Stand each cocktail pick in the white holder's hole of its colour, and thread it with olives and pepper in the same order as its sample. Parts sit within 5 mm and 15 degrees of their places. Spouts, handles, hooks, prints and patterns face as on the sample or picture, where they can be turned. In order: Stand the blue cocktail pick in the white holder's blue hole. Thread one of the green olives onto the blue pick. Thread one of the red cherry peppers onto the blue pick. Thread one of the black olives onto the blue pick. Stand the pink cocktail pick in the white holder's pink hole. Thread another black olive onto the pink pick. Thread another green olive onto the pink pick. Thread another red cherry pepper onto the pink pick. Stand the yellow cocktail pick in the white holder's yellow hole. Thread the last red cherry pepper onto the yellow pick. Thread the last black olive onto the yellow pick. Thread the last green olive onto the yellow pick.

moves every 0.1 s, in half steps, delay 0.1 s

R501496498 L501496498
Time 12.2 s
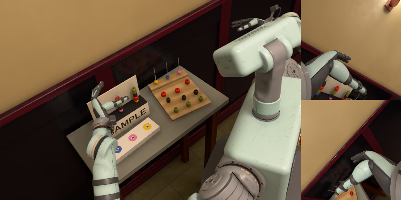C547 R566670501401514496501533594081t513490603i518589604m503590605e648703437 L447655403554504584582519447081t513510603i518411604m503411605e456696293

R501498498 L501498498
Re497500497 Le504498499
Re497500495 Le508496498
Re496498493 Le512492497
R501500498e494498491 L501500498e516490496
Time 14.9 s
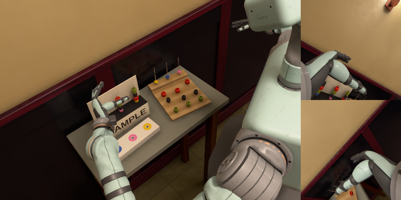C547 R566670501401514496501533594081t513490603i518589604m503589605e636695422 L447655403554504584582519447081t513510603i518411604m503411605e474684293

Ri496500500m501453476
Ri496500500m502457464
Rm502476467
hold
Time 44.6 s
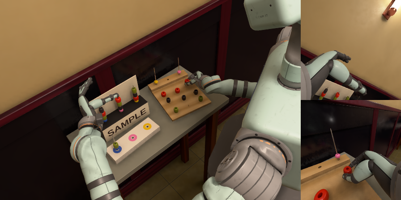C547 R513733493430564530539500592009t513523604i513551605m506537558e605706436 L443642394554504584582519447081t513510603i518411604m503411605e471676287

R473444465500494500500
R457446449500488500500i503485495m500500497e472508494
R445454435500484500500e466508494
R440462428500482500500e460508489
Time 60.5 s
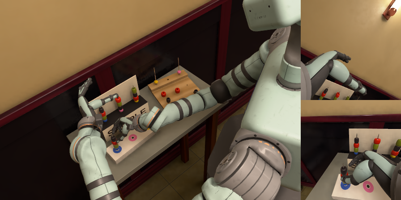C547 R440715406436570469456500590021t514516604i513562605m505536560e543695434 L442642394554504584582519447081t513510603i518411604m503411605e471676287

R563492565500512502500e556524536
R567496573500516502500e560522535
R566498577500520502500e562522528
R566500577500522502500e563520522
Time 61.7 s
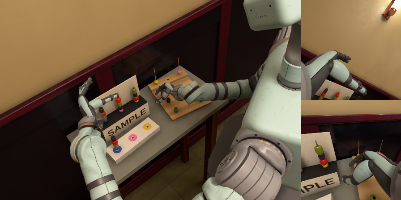C547 R481717457426567503504499600021t513516604i513563605m505536562e583705446 L443642394554504584582519447081t513510603i518411604m503411605e471676287

R560506578500528502500e544506487
R560506578500526502500e541506482
R560508578500524502500e540500495
R560508578500524502500e534498498
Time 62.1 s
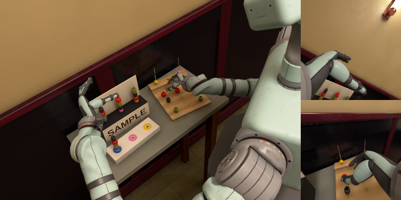C547 R494719475427566518523500597021t513516604i513563605m505536562e593705445 L443642394554504584582519447081t513510603i518411604m503411605e471676287

R558508579500522502500e530502489
R556508579500520502500e528498495
R553510576500518502500e527492510
R548510571502514501500e525488519
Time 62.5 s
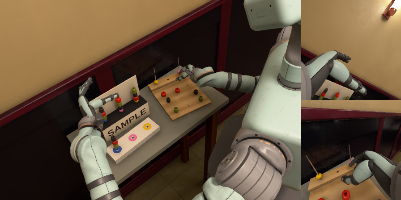C547 R506721493429565528537500593021t513516604i513563605m505536562e600704445 L443642394554504584582519447081t513510603i518411604m503411605e471676287

R536510557502510500500e517488519
R520510540
R507506521500502500500
hold
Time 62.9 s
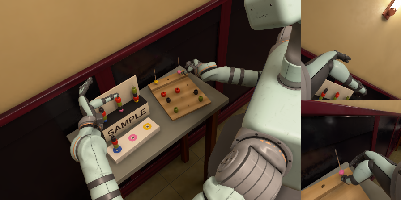C547 R511724503431565532542500591021t513516604i513563605m505536562e603702448 L443642395554504584582519447081t513510603i518411604m503411605e471676287

hold
R501496498
hold
R500500500
R493506506
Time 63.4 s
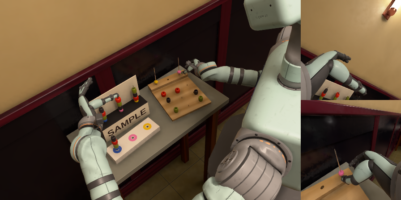C547 R511724503431565532542500591021t513516604i513563605m505536562e603702448 L443642394554504584582519447081t513510603i518411604m503411605e471676287

R486514510
R480520513
R479520513
R481514509e475508491
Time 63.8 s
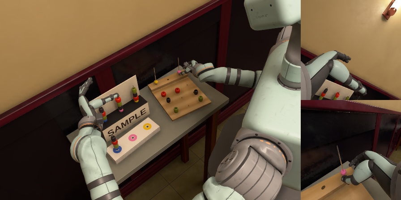C547 R507728505431565532542500591021t513516604i513563605m505536562e598703450 L443642394554504584582519447081t513510603i518411604m503411605e471676287

R489510505e480510486
R496502501
hold
hold
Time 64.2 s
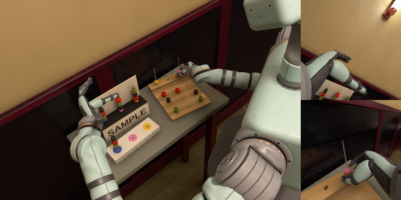C547 R504730506431565532542500591021t513516604i513563605m505536562e596704448 L443642394554504584582519447081t513510603i518411604m503411605e471676287

R502498500
Rt500504500i500497500
Rt500505500i500496500
Rt500505500i500496500
Rt500504500i500496500
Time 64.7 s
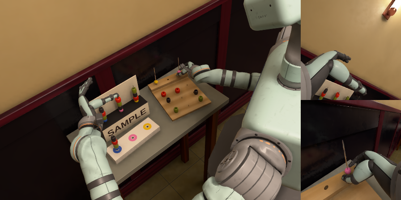C547 R504730506431565532542500591015t513520604i513559605m505536562e596704448 L443642394554504584582519447081t513510603i518411604m503411605e471676287

Rt500504500i500496500
Rt500504500i500496500
Rt500504500i500495500
Rt500504500i500495500
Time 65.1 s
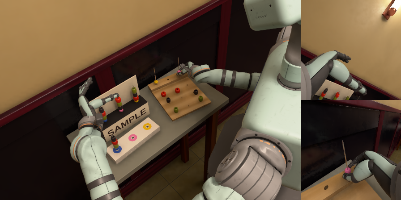C547 R505730506431565532542500591009t513524604i513555605m505536562e596704448 L443642394554504584582519447081t513510603i518411604m503411605e471676287

Rt500504500i500495500
Rt500501499i500498499
Rt500507498i501493498m500500499
Rt501512496i502488496m500500497
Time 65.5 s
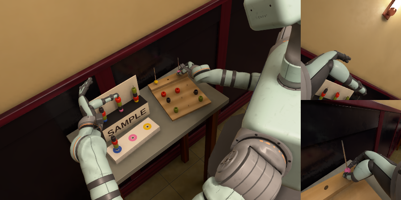C547 R505730506431565532542500591007t513525604i513553605m505536562e596704448 L443642394554504584582519447081t513510603i518411604m503411605e471676287

R502494500t501514495i502486495
R502482500t501515495i502486495m500500497
R501468496m500500497
R495456487500498500500t501514496
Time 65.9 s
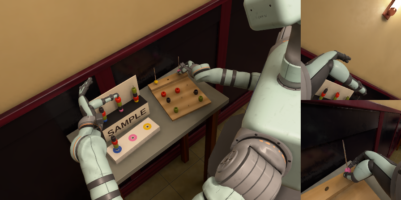C547 R504726506431565532542500591005t513527604i513552605m505537558e596704448 L443642395554504584582519447081t513510603i518411604m503411605e471676287

R487452470500494500500m500500497
R473460441500490500500e489506486
R464470416500484502500e485510479
R459478407500480502500m500500498e484510475
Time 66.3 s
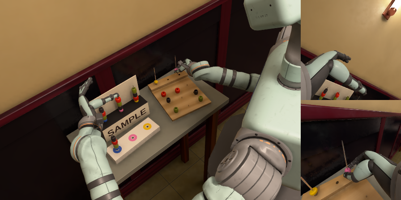C547 R499718494428564526534500594005t513527604i513552605m506537556e593706444 L443642394554504584582519447081t513510603i518411604m503411605e471676287

R457486405500478500500e482510477
R457488405500476500500e483506481
R457492405500474500500m500501498e484506485
R457494407500474500500e481504488
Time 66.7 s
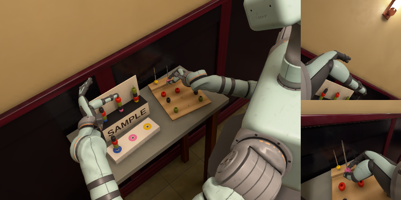C547 R489716472425565514517499598005t513527604i513552605m506537554e589707439 L443642394554504584582519447081t513510603i518411604m503411605e471676287

R457494407500472500500e479504491
R455492408498470500500e475502491
R453492408499472502500e470500493
R452492409500472502500e464500494
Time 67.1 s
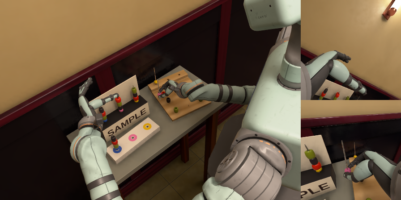C547 R478715451424564498497500600005t513527604i513552605m506538552e584708437 L443642394554504584582519447081t513510603i518411604m503411605e471676287

R450492411500472500500e457498494
R449492414498474500500e453496491
R443490415498474500500e446494488
R436486421500476500500e436490489
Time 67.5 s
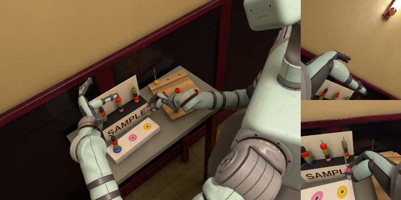C547 R466714431426564483477500597005t513527604i513552605m506538552e573707434 L443642394554504584582519447081t513510603i518411604m503411605e471676287

R433490427500480500500e431486488
R435506435498482500500e436482489
R445518451498486500500e449484492
R472528476500492500500e475490500
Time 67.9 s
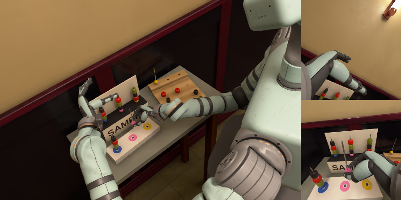C547 R451715416429565473464500593005t513527604i513552605m506538552e559704432 L442642394554504584582519447081t513510603i518411604m503411605e471676287

R495528495t503514495
R503514503
hold
hold
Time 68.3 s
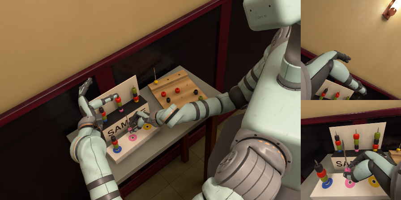C547 R450720415429565472463499593005t514527604i513552605m506538552e559704432 L443642394554504584582519447081t513510603i518411604m503411605e471676287

hold
R502510501
R502522501
R504522501
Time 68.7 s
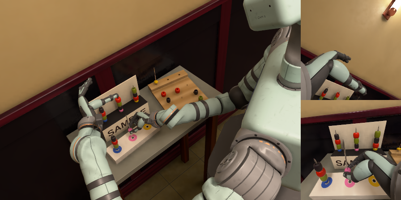C547 R450722415429565472463500593005t514527604i513552605m506538552e559704432 L442642394554504584582519447081t513510603i518411604m503411605e471676287

R504518501
R504514501
R502508501
R502506501
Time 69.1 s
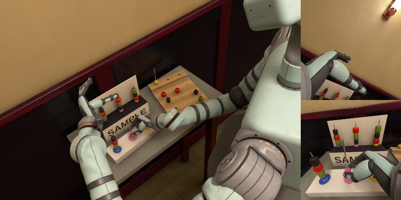C547 R450726416429565472463500593005t514527604i513552605m506538552e560704432 L443642394554504584582519447081t513510603i518411604m503411605e471676287

R502504500
hold
hold
hold
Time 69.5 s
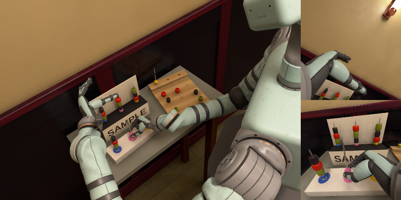C547 R450727415429565472463500593005t514527604i513552605m506538552e560704431 L442642394554504584582519447081t513510603i518411604m503411605e471676287

R504506501
R504514501t501514496
R502516501e498498507
R502514500
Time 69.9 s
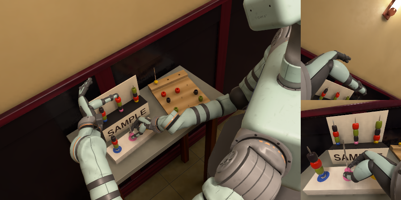C547 R450730416429565472463499593005t514527604i513552605m506538552e560704432 L443642394554504584582519447081t513510603i518411604m503411605e471676287

R502506500
hold
hold
Rt500507498i501493498
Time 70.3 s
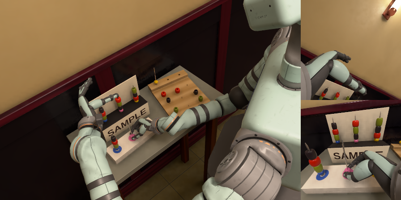C547 R450731415429565472463500593005t514527604i513552605m506538552e560704432 L443642394554504584582519447081t513510603i518411604m503411605e471676287

Rt500501500i500499500
Rt500499500i500501500
Rt500498500i500501500
Rt500498500i500502500
Rt500497500i500503500
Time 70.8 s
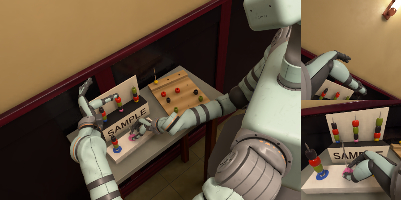C547 R450731415429565472463500593009t513524605i513554605m506538552e560704432 L443642394554504584582519447081t513510603i518411604m503411605e471676287

Rt500492500i500508500m500499504
Rm500500505
Rm500500506
Rt499498500m500500505
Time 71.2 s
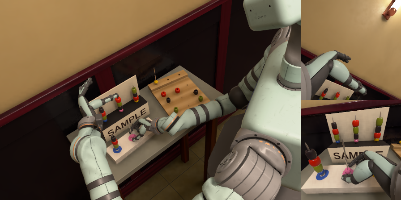C547 R450731415429565472463500593019t513517605i513561605m506537557e560704432 L443642394554504584582519447081t513510603i518411604m503411605e471676287

Rm500500504
Rm500499503
Rm500500502
hold
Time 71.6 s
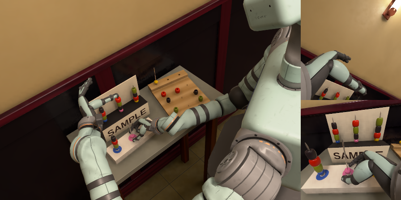C547 R450731415429565472463500593020t513517605i513562605m506536561e560704432 L443642394554504584582519447081t513510603i518411604m503411605e471676287

hold
hold
R516492506
R530484513
R546480530498504500500
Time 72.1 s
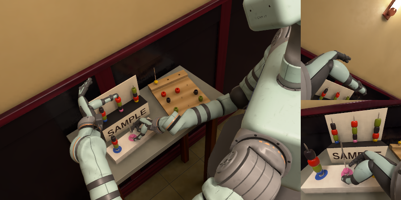C547 R453730417429565472463500593020t513517605i513562605m506537562e563705433 L442642394554504584582519447081t513510603i518411604m503411605e471676287

R560480545500510500500e556512520
R569484556500516500500e562510518
R571488563500520500500e564510511
R570492568500522500500e565508505
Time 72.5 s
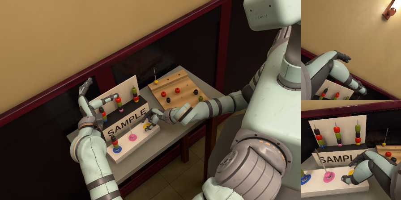C547 R467727429427565479473500596020t513517605i513562605m506537562e576707437 L443642394554504584582519447081t513510603i518411604m503411605e471676287

R570496568500524500500e562506500
R568496570502526500500e557502499
R568498570502526500500e555500497
R566500571500526500500e553498500
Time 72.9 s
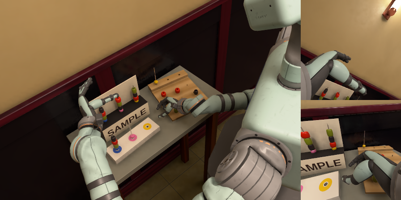C547 R482726444424565493491500600020t513517605i513562605m506537562e590708437 L443642394554504584582519447081t513510603i518411604m503411605e471676287

R565502573500524500500e550496502
R559504568502520500500e545494508
R552506562502514500500e538492514
R532506546500508500500e526492514
